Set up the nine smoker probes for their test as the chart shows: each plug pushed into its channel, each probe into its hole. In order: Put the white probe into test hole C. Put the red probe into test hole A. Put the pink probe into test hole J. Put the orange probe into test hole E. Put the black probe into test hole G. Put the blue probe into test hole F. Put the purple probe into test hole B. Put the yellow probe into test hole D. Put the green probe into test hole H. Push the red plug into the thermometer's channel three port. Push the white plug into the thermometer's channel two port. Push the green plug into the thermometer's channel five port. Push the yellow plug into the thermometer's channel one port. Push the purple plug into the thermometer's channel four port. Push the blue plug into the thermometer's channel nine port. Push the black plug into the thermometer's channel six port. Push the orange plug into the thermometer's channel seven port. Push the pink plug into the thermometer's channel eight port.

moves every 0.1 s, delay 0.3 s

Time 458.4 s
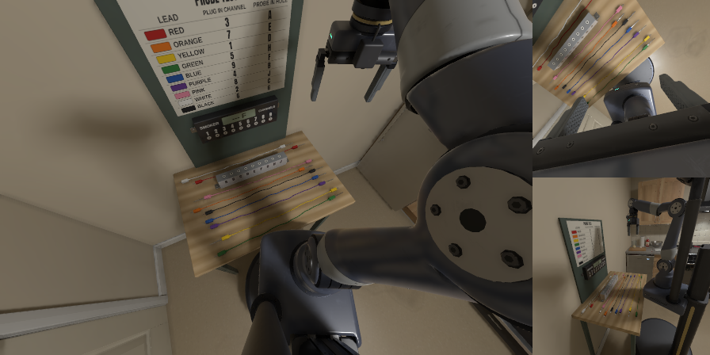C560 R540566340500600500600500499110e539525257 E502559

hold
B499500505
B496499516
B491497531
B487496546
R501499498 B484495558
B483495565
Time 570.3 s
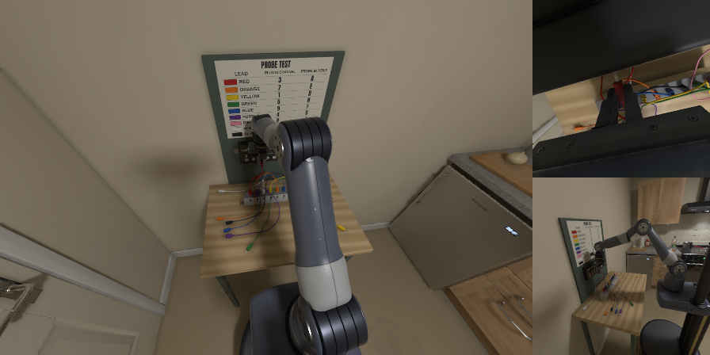C546 R493643411496598518599501515012e517553324 E492545

R499499509
R499498508
R499499509
R499499510
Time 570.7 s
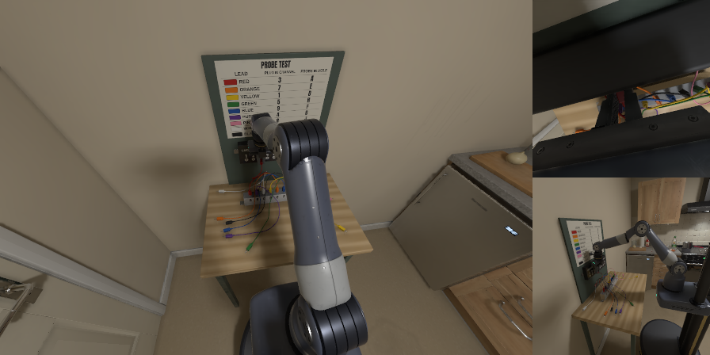C546 R493643415496598519599501515012e516555327 E492545

R499499507504500500500
R499499506506500501500
R500499503503500501500
R500498499500500500500
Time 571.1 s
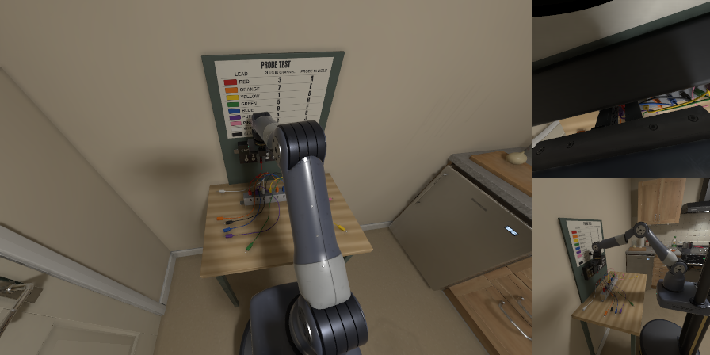C546 R492643417496598519599501515012e516557329 E492545

R500498499500500500500
hold
hold
R501498499500500500510
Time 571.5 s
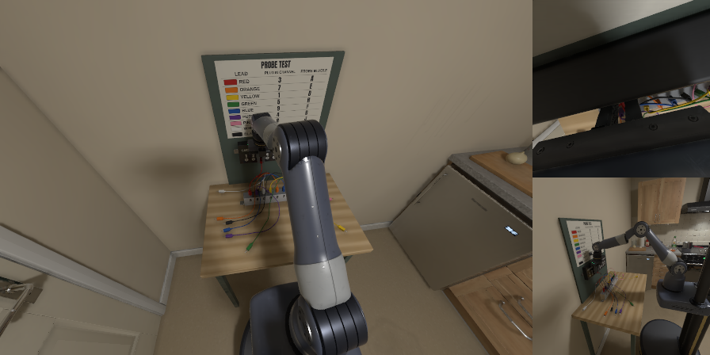C546 R492643416496598520599501515012e516556327 E492545

R501498499500500500506
hold
hold
R500493497501499500500
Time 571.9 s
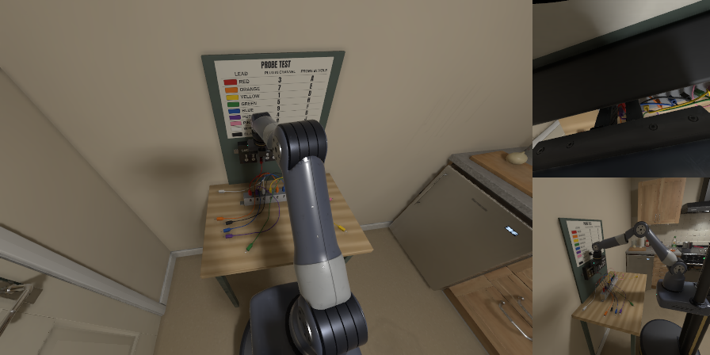C546 R492643416496598520599501515018e516556327 E492545

R498481494501497500500
R488478486501490500500
R471487477501480500500
R458501473502474499506
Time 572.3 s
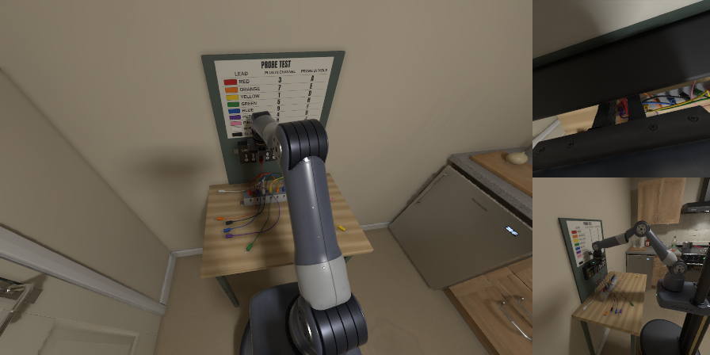C546 R492642416496598520599501515018e516555326 E492545

R451512474503472499500
R450517479502472500500
R451521484502472499500
R451524488502472499500
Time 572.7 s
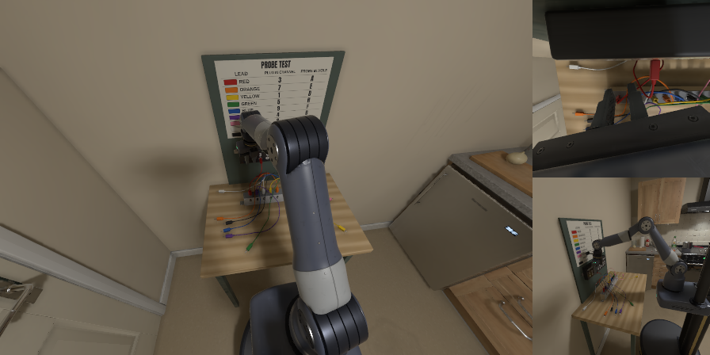C546 R478637407491597521589499545024e514551320 E492545

R451527491501472500500
R454531497501471500500
R458536503501470500500
R466541509501470500500
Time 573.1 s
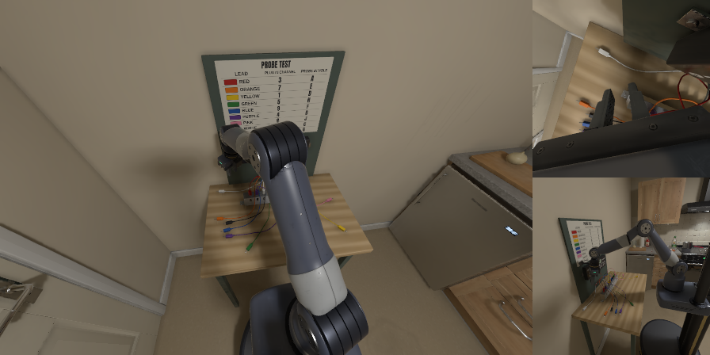C546 R456647400484597518562496578024e505554320 E492545

R477546515500471500500
R489545518500477501500
R500541516500485501500
R505529510500492501500
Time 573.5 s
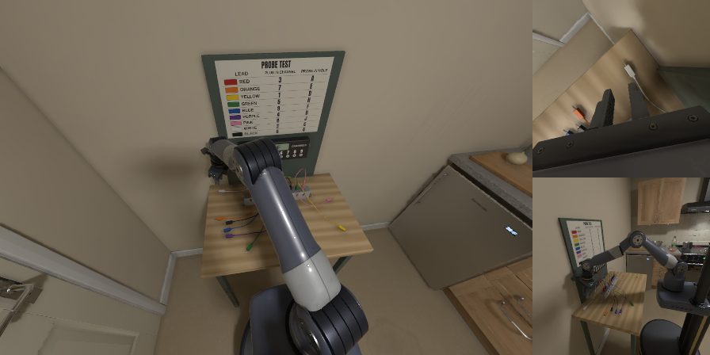C546 R439664402478597510522495597024e494569329 E492545

R504512504500497500500
hold
hold
hold
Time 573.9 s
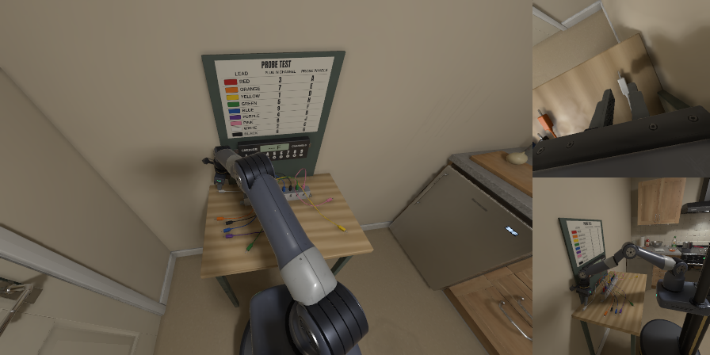C546 R438680407476597504502496600024e491586338 E492545

R502510501503496505500
R503520502506493508500
R504522501504495506500
R502518500
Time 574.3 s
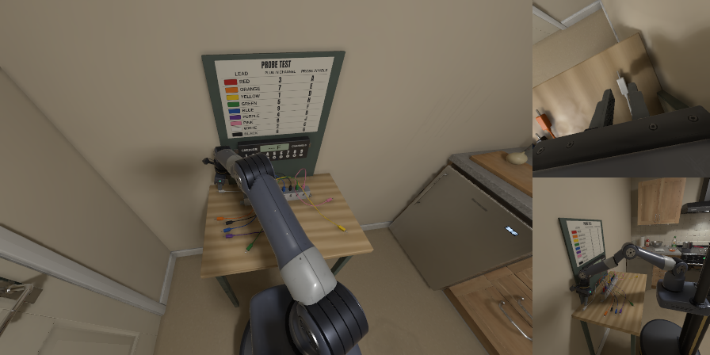C546 R438680408475597505501495600024e491586338 E492545

R501512499
R501504499501500500476
R501500499
hold
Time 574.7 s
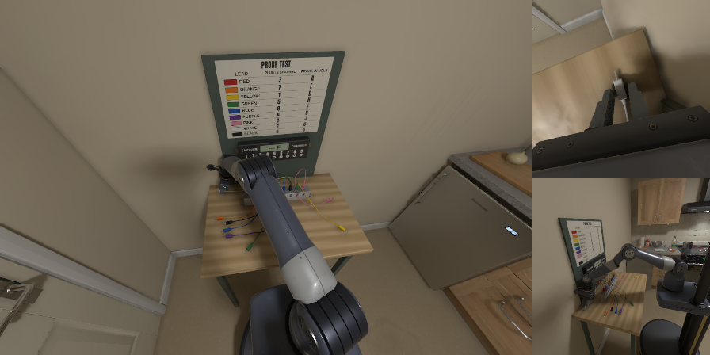C546 R439690408468595507495491599024e493589340 E492545

hold
hold
hold
R500485497500503500500
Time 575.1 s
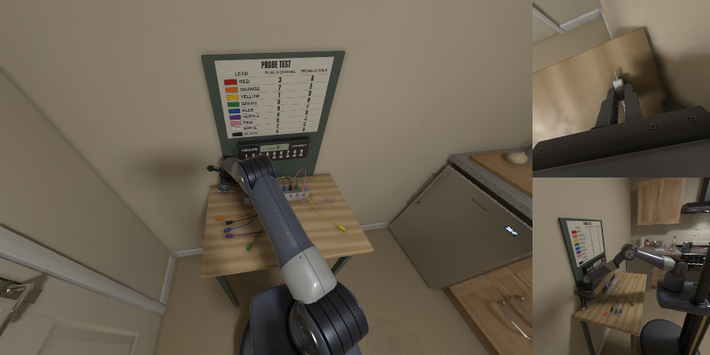C546 R439690408468594508495490599012e493589340 E492545

R499468494501507500500
R500453489503514501500
R502448485503521501500
R508446486502526502500
R516447490501529503500
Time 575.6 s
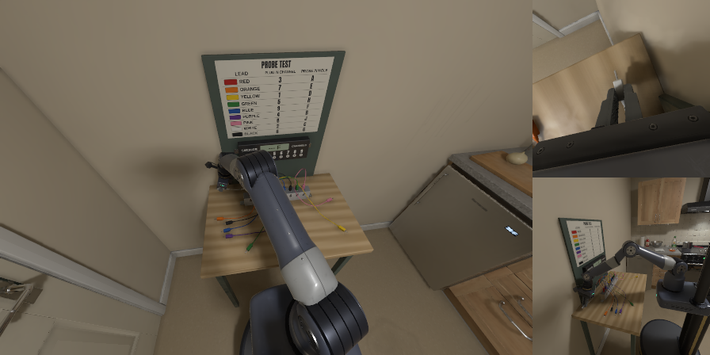C546 R439681407469594512503489599012e493584338 E492545

R527450494500531503500
R535453497499532503500
R543460500497531504500
R548467502496531504500
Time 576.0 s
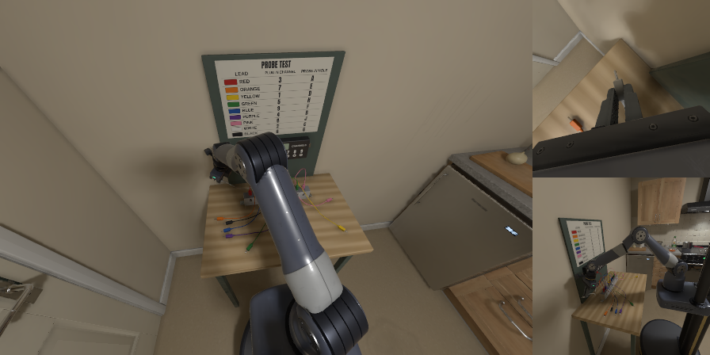C546 R443659402473593526542487590012e497563325 E492545

R552475503495532504500
R555481502495532503500
R555490503495532503500
R551499506495530502500
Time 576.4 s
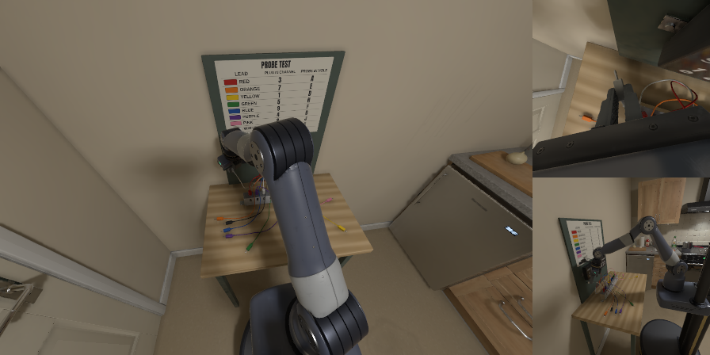C546 R461642403482593533579494561012e506550317 E492545

R533506513496521501500
R515509517498510500500
R504507512
R501502504500501500500
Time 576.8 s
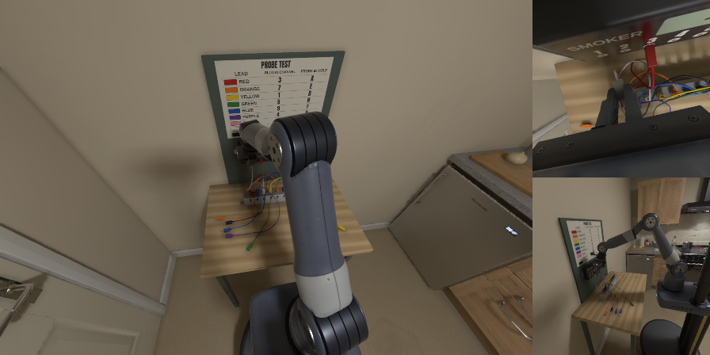C546 R483640405493595531598500520012e514546315 E492545

hold
hold
R500498500
R499498502501499500500
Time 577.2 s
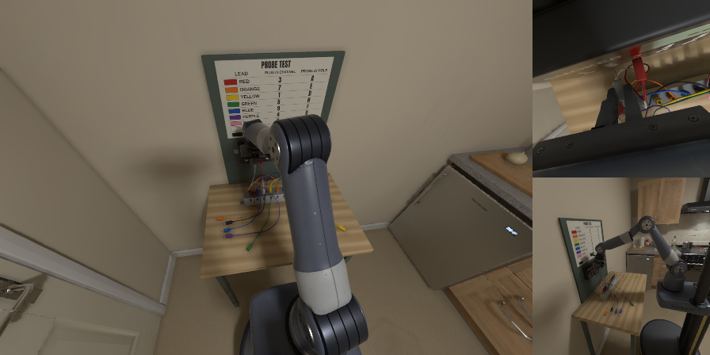C546 R485642410495595530599500514012e514550319 E492545

R499499505
R500499508
R500499506
hold
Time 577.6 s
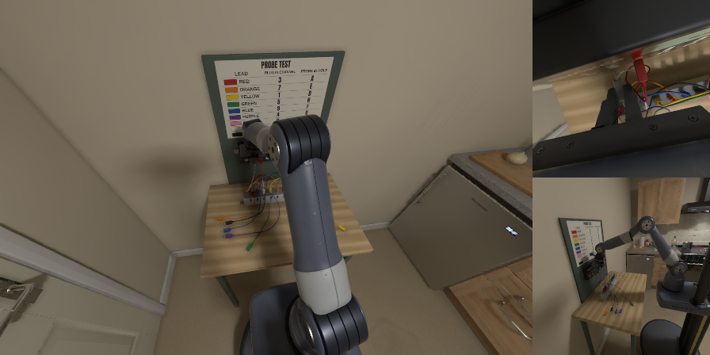C546 R485642410495595531599500515012e514550319 E492545

hold
hold
R500498505502500500500
R499498509503500501500
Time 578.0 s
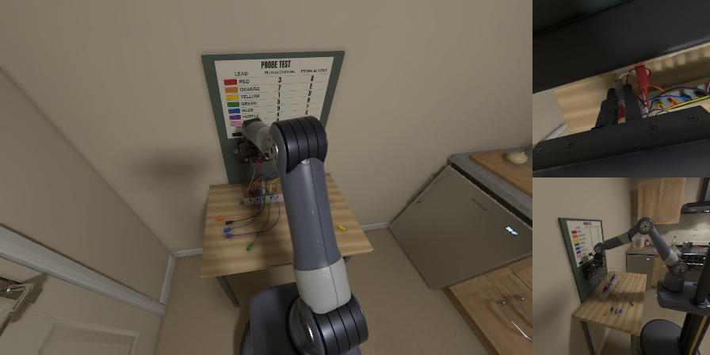C546 R484642412495595530599500515012e514551321 E492545

R499498511
R499498511
R499498510504500501500
R500498506506500501500
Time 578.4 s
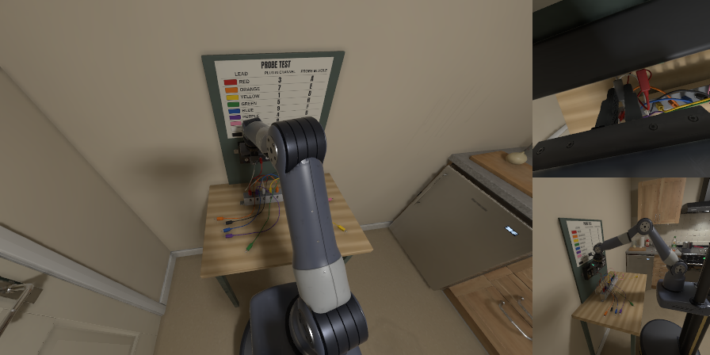C546 R484642414495595531599500515012e513552322 E492545

R500498502504500500500
R501497499500500500500
R501497498
hold
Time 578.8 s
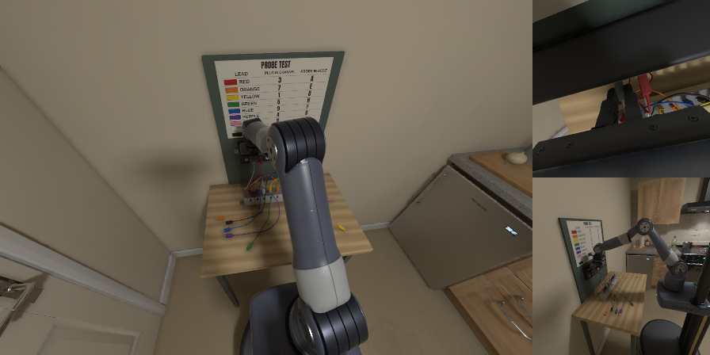C546 R484642415495594533599500515012e513553323 E492545

hold
R501497499500500500510
R501497499500500500506
hold
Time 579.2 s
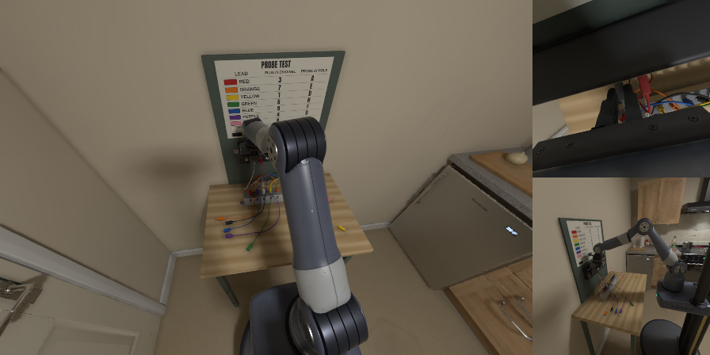C546 R484642414495595532599500515012e514552322 E492545

hold
R501492496500498500500
R501478490500495499500
R502474479498486498500
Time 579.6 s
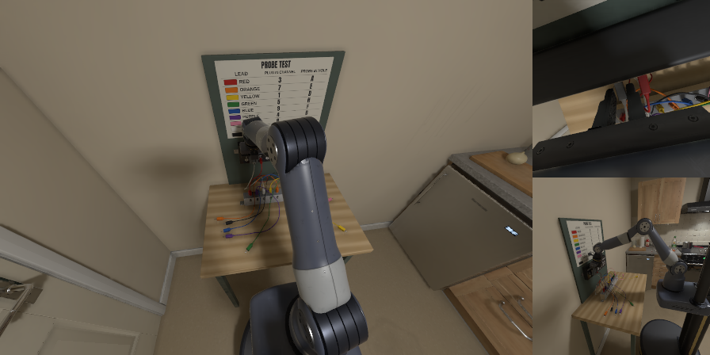C546 R484642415495595532599500515018e514552322 E492545

R501483465495474496500
R500496457494466495510
R499506453494464495500
R500513452494463496500
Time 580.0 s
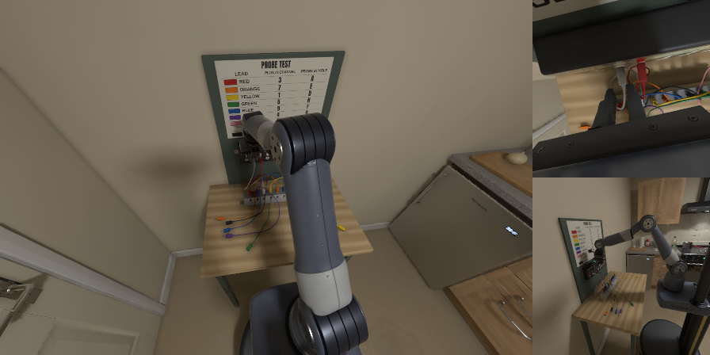C546 R484634408492595529595499530018e515548317 E492545

R500517452494463498500
R499518453494463499500
R499520453494463500500
R499521455495463501500
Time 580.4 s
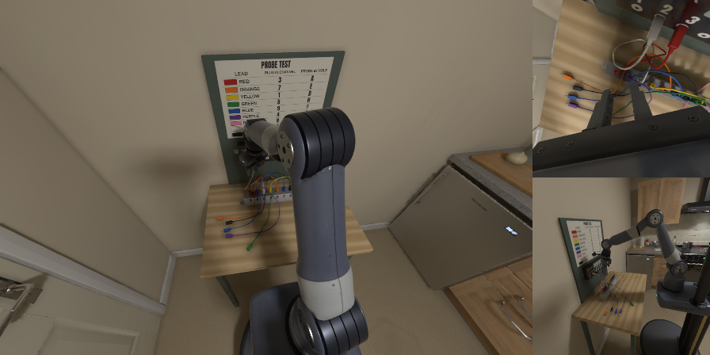C546 R484636391488598517570497571028e518542309 E492545

R499522456495463503500
R499523456495463505500
R499524456495463506500
R499525457496463507500
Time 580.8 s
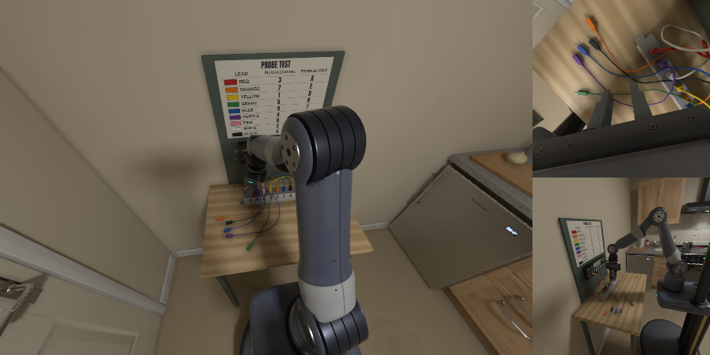C546 R483646368482598498515504599028e519540304 E492545

R499526459496464509500
R499529460496464510500
R499533462497465512500
R499537468498470512500
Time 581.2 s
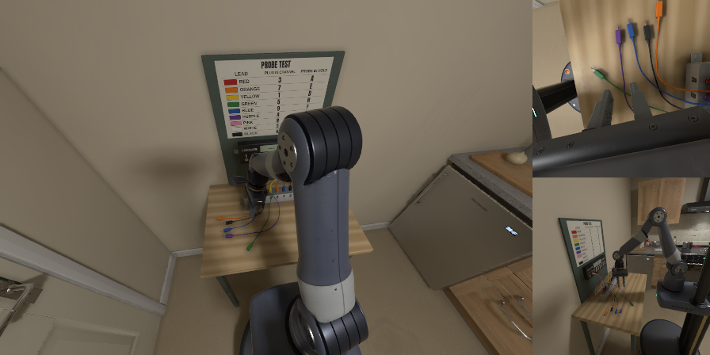C546 R483657350478596481460509591028e518540305 E492545

R500540476498477509500
R500532486499486506500
R500515494499494503500
R501502498
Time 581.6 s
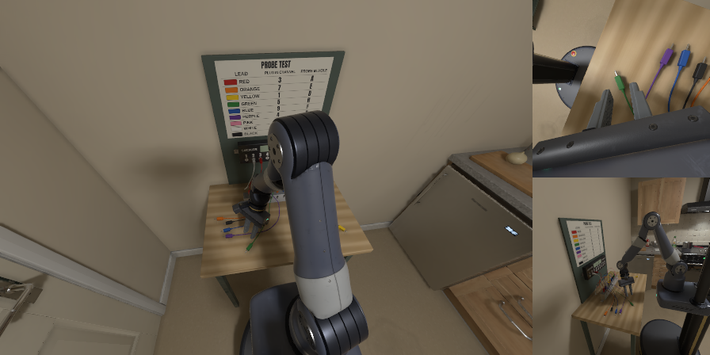C546 R482670336476591467425504566028e514545313 E492545

hold
hold
R501511499501501500500
R501522499
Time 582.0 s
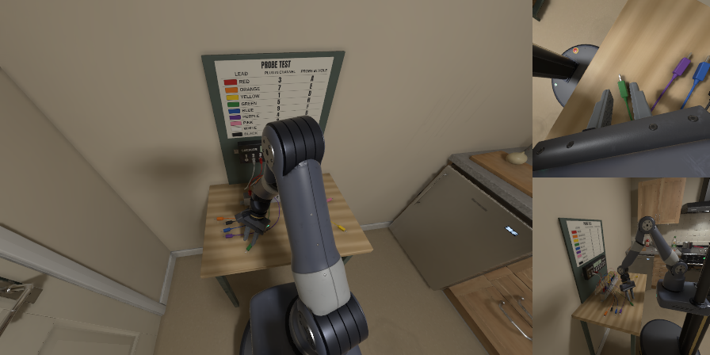C546 R482679332476589462417500555028e511550319 E492545

R501524499501501500500
R501519499
R501511499
R501505500500500500472
